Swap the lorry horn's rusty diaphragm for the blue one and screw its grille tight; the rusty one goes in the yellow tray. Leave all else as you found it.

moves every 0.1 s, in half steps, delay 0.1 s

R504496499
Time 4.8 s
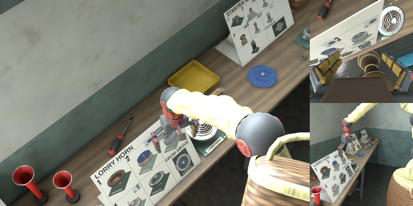C555 R495831433500600500594500534132e546704362

R502490499
R501480498
R498462499500504500500
R491442498500508500460
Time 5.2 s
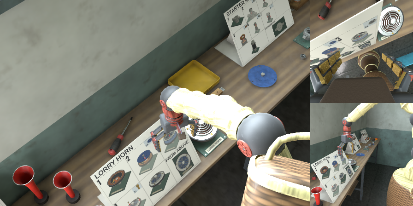C555 R495829433500600499594500534132e547703361

R473428499500516500460
R452424500500528500460
R429432507500540500460
R410448512500548500460
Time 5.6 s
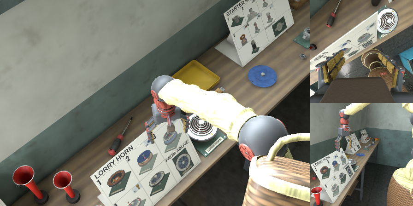C555 R486814433500600500598500518110e547701358

R397466519501552502460
R392478523501554502460
R399488525499550502467
R411494524501544502500
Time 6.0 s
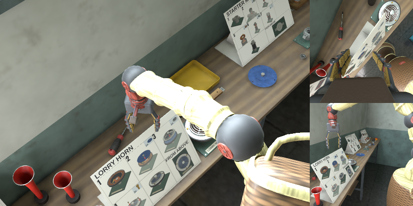C555 R461808439501600500597499475069e532710366

R435498520501534502500
R458496511501522502500
R481496505501512502500
hold
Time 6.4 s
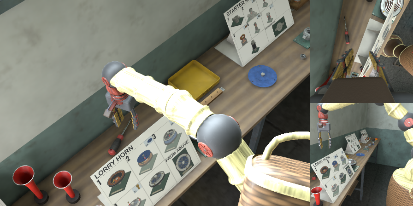C555 R450808442501600500590499457054e524716370

R502496499
hold
hold
hold
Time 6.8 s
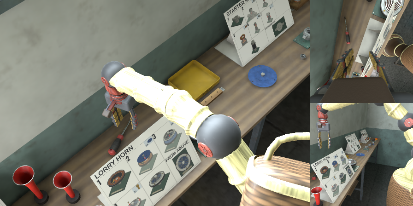C555 R450808442500600500590499457054e524716370

hold
R506494498
hold
R505494497
hold
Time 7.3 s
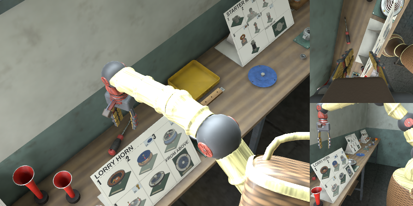C555 R450807442500600500590500457054e524716370

hold
hold
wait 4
R504494499
hold
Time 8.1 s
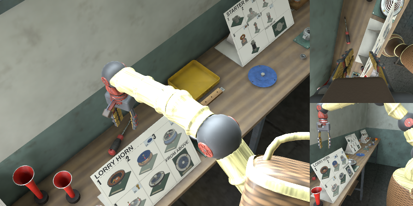C555 R450807442500600500590500457054e525716370

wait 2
R503496497
R503496495 B501499500
R502496493 B502499500
R504496493 B503499500
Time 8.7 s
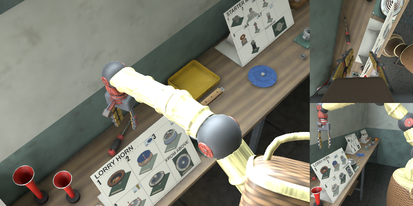C555 R450807442500600500590500457054e525716370

R503498489 B504498500
R500498485 B505497500
R502496485 B506496500
R502496483 B507496500
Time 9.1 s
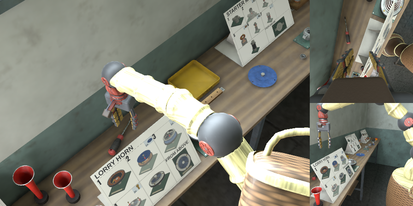C555 R450807442500600500590500457054e525715371

R501496481 B508496500
R498496478 B509495500
R498496476 B509494500
R501496475 B510494500
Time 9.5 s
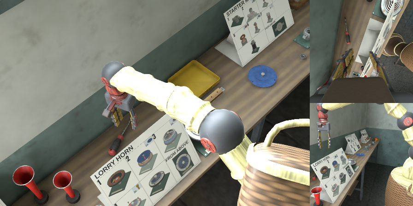C555 R450807442500600500590500457054e526714372

R501496475 B511494500
R499496473501500502500 B512494500
R498498469 B512493500
R497496468 B513493500
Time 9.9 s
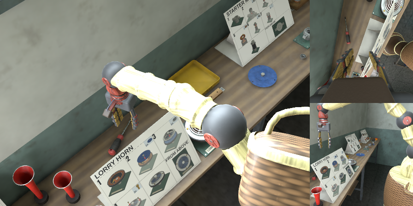C555 R450807442500600500590500457054e528712374

R500494469 B513492500
R498496469 B514492500
R499496467 B514492501
R497496466 B515492500
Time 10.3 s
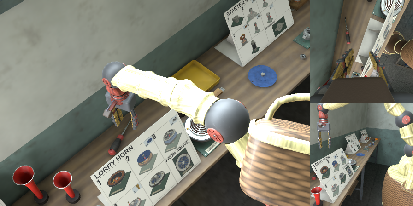C555 R450807442500600500590500457054e530709378

R498496463 B515492500
R497496466 B515491500
R497496466 B515491500
R499494465 B515492500
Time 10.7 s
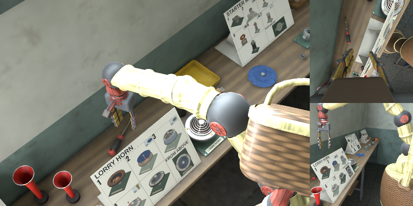C555 R450807442500600500590500457054e532707381

R499496465 B515492500
R496498464 B515491500
R497496466 B515491500
R499494467 B514492500
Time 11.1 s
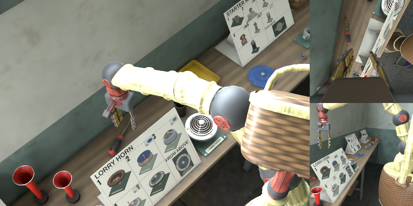C555 R450807442500600500590500457054e533706384

R499496467 B514492500
R499498467 B514492501
R498496469 B513493501
R499496471 B513493500
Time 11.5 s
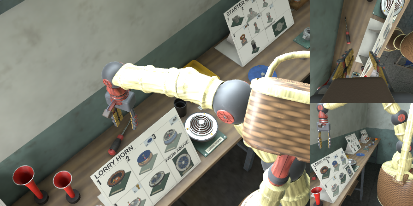C555 R450807442500600500591500457054e535704389

R499496471 B512493500
R499496473 B512493500
R499496473 B511494500
R500496475 B510494500
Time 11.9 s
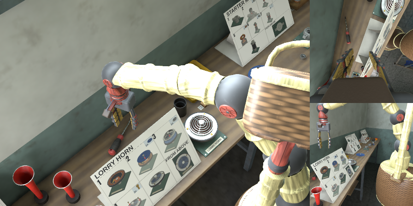C555 R450807442500600500591500458054e537703392

R500496477 B509495500
R501494479 B508495500
R501496481 B508496500
R502498485 B507496500
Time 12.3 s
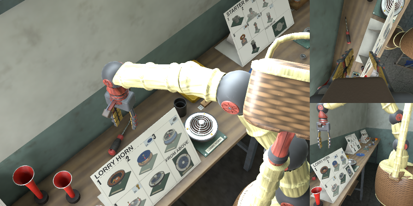C555 R450807442500600500591500457054e538703394

R501498487 B506497500
R501498487 B505497500
R501496489 B504498500
R504496493 B502498500
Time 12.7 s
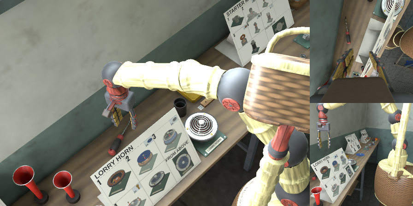C555 R450807442500600500591500458054e538702396

R503494495 B501499500
hold
hold
hold
